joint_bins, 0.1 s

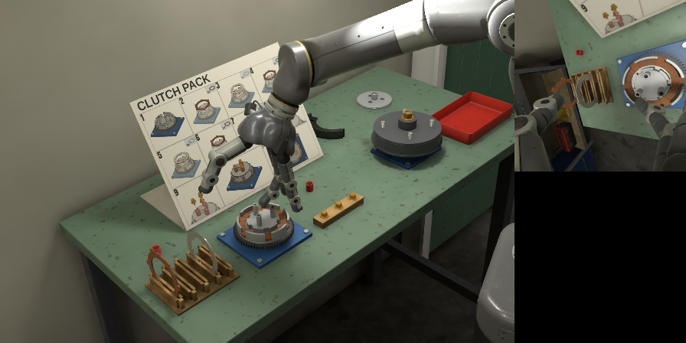R joints -42 13 -42 107 29 55 93, 633 149 152, 36 38 -85, -55 -65 -52, 112, tips 0 -69 176, 30 125 157, 0 66 178, -30 123 159. Torso joints 623. Base. Camera 55 1055 897, 42 -72 -55, -88 -46 -7

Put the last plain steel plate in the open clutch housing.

128 135 127 121 131 139 149 187 128 128 128 128 128 128 128 128 128 128 128 128 128 128 128 128
